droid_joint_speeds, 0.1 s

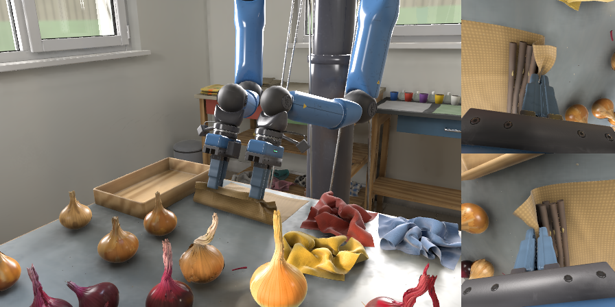R joints -27 10 95 -10 -85 -65, 536 -23 62, 38 1 -92, -92 -2 -38, 7. L joints -17 5 102 -6 -85 -72, 533 101 64, 38 -1 -92, 92 2 38, 2. Torso joints 655. Base. Camera 1262 589 452, -75 -58 -31, -60 80 -3

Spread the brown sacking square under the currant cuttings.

[0.01, -0.03, 0.01, 0.00, 0.06, 0.01, 0.93, -0.01, 0.00, -0.02, 0.00, 0.01, 0.01, 0.96, 0.000, 0.000, 0.000, 0.00]
